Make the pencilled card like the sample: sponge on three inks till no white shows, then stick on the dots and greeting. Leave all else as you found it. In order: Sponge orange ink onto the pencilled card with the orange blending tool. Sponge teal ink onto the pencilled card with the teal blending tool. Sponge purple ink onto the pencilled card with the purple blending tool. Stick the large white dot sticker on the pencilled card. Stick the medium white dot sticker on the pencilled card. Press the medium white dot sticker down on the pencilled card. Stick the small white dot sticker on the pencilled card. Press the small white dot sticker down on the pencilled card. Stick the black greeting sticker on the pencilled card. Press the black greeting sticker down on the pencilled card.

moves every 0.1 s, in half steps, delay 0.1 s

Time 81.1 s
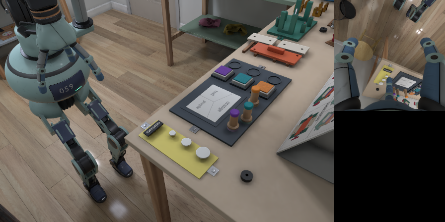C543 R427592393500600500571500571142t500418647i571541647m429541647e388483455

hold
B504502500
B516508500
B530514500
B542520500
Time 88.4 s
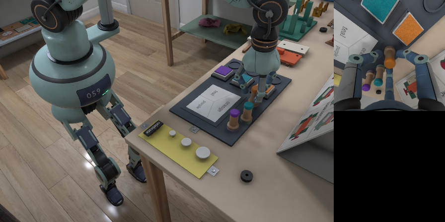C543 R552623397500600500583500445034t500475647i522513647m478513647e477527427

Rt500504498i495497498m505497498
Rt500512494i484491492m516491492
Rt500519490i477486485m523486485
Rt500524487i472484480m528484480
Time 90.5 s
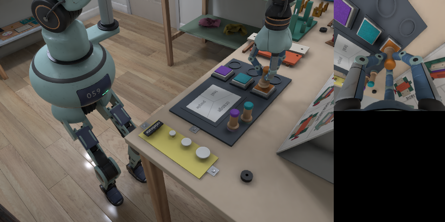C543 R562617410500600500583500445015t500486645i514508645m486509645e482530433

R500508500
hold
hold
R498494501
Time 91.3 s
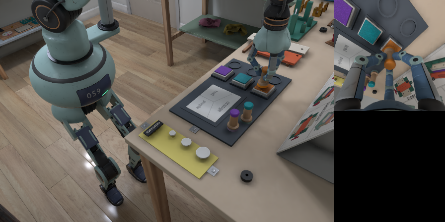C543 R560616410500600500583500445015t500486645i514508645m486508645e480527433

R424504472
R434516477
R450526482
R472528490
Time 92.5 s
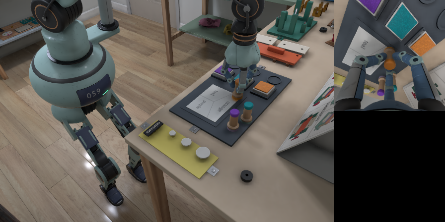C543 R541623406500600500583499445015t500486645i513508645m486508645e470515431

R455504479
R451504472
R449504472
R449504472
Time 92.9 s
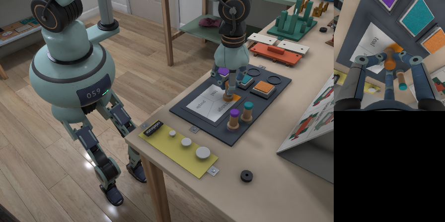C543 R533623404501600500583499445015t500486645i514508645m486508645e465511430

R452502473
R469494483501500502500
R497484497
R530474509
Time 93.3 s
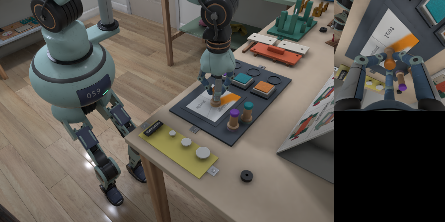C543 R523622399501600500583500445015t500485645i513508645m486508645e460507428

R559474519
R582480526
R598486530
R601490533
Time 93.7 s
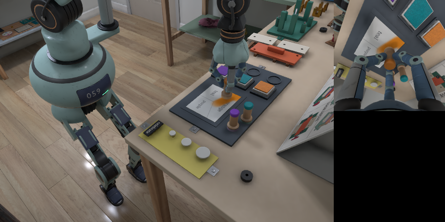C543 R535617402500600500583500445015t500485645i513508645m486508645e465510430

R596492532
R582494526
R566500521
R545508515
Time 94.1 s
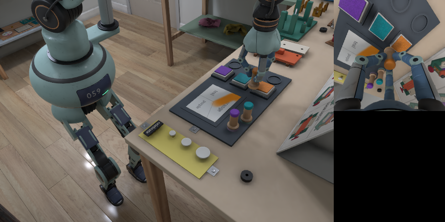C543 R556615408499600500583501445015t500485645i513508645m486508645e477524432

R525516507
R511516503
R503512501
hold
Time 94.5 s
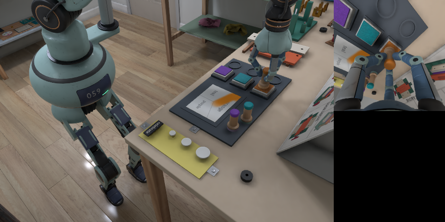C543 R562618410500600500583500445015t500485645i513508645m486508645e482531433

hold
Rt500522487i470482476m531482475
hold
hold
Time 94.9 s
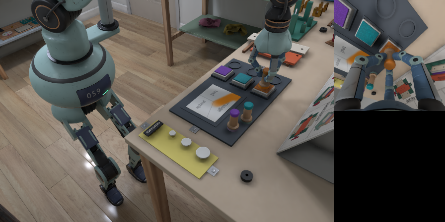C543 R562618410500600500583500445015t500485645i513508645m486508645e482531433

R497496499
R492488496
R476486483
R454490468
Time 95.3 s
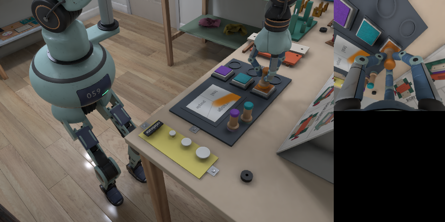C543 R562617410500600500583500445015t500485645i514508645m486508645e481530433

R435498454
R423504443
R415508437
R411508438
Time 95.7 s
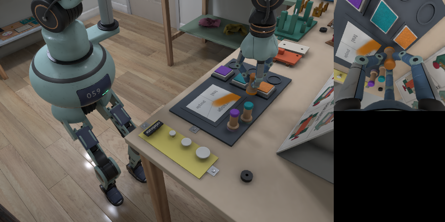C543 R549616401500600500583500445015t500485645i514508645m486508645e473520429

R417508443
R422510445
R435510454
R448512462
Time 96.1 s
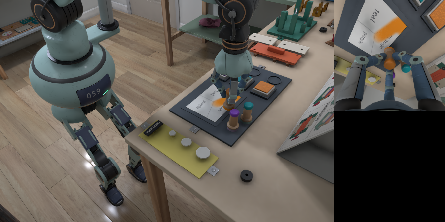C543 R530618388501600500583500445015t500485645i514508645m486508645e463512424

R467516475
R481518487
R492516496
R497512499
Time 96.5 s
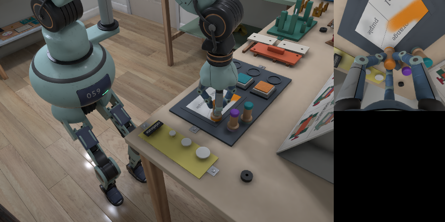C543 R522622383500600500583500445015t500485645i514508645m486508645e460511421

R491506499
R485504500
R482504510
R486504521
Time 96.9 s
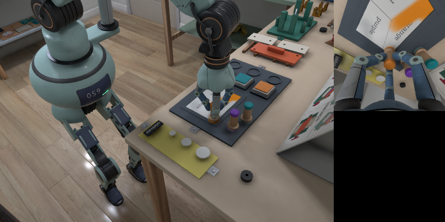C543 R520623382500600500583500445015t500485645i514508645m486508645e460510421

R503504535
R520504544
R525504553
R524504555
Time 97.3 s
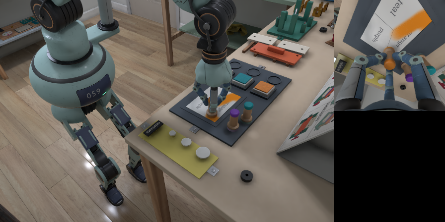C543 R520623389500600500583500445015t500485645i514508645m486508645e459508424

R524504555
R523502552
R515494533
R511484513
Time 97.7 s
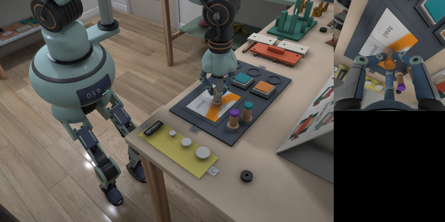C543 R525623400500600500583500445015t500485645i514508645m486508645e462508428

R528476508
R553474515
R578480521
R592486525
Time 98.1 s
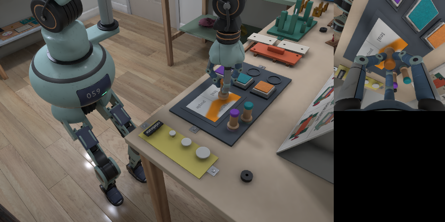C543 R532618403500600500583500445015t500485645i514508645m486508645e464509430

R596490526
R591490523
R576494520
R562500518
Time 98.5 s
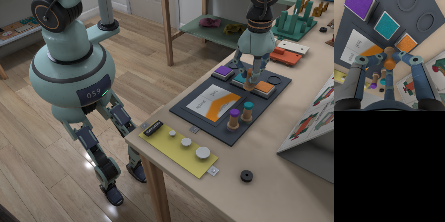C543 R552615408499600500583501445015t500485645i514508645m486508645e475521432

R542508512
R523514505
R509516501
R503512501
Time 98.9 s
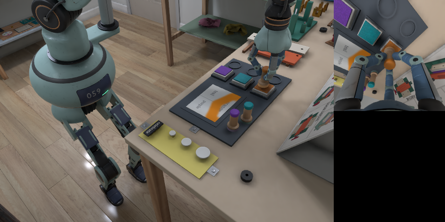C543 R562617410500600500583500445015t500485645i514508645m486508645e482530433

R500506500
R500504500
hold
hold
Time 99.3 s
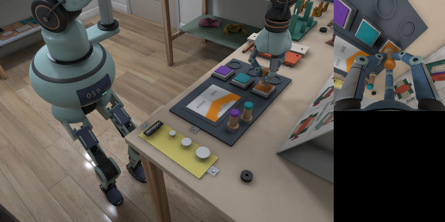C543 R562618411500600500583500445015t500485645i514508645m486508645e482531433

R497496499
R494488496
R479486486
R460490473
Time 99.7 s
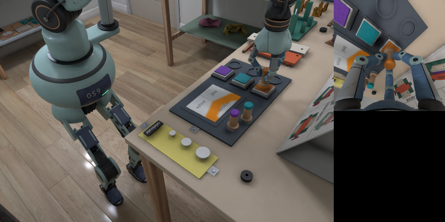C543 R562617410500600500583500445015t500485645i514508645m486508645e482530433

R440498458
R427504450
R419506444
R417508443
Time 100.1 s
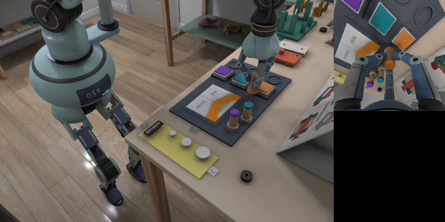C543 R550616402500600500583500445015t500485645i514508645m486508645e474521430

R420510448
R428510452
R439510459
R452510467
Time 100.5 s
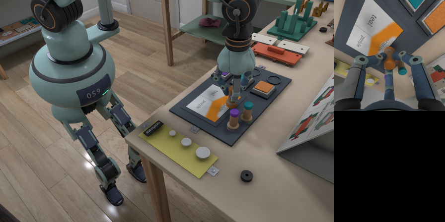C543 R532618391501600500583500445015t500485645i514508645m486508645e465513425

R470516478
R484518488
R494516496
R501512502
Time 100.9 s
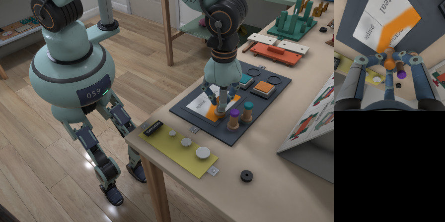C543 R525622386500600500583500445015t500485645i514508645m486508645e462511422

R507506515
R513504527
R522504537
R529504545
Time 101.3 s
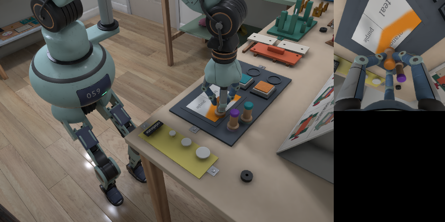C543 R526623388500600500583500445015t500485645i514508645m486508645e463512423

R535504545
R540504540
R544504534
R544504532
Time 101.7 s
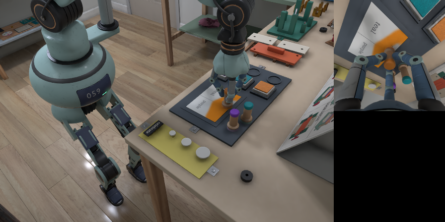C543 R533623397500600500583500445015t500485645i514508645m486508645e466513427

R535504531
R527502527
R516494516
R509482503
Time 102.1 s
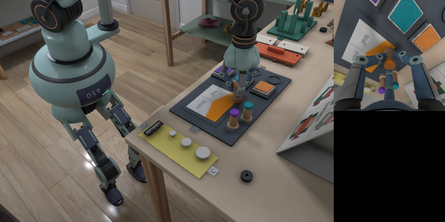C543 R541623403500600500583500445015t500485645i514508645m486508645e470516429

R522472489
R537472478
R543488471
R541506472
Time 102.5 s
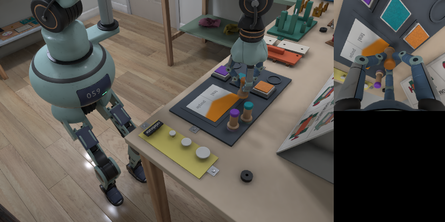C543 R546618401500600500583500445015t500485645i514508645m486508645e472518429

R526522483
R510528493
R503524497
R500516500
